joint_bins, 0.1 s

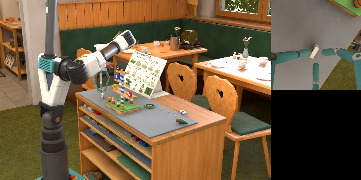R joints 118 2 -117 82 -65 68 84, 510 141 835, 0 0 -100, -98 22 0, 31, tips 0 -22 199, 19 11 199, -19 11 200. Torso joints 241. Base. Camera -986 -1655 1628, 68 66 -32, 70 -72 0

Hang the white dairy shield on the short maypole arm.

126 128 127 128 126 126 129 44 128 128 128 128 128 128 128 128 128 128 128 128 128
